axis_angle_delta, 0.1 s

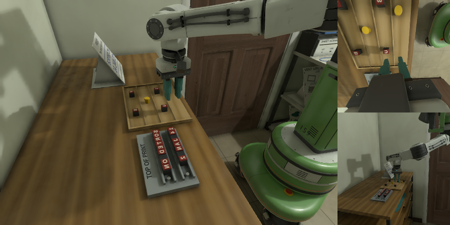R 749 89 80, 1 0 -100, -98 -21 -1, 26. Base. Camera 863 634 412, -15 -79 -59, -98 18 0

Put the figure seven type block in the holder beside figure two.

position: -0.5 -6.0 0.0; rotation: -0.20 0.17 0.97 2.1
base: 0.0 0.0 0.0
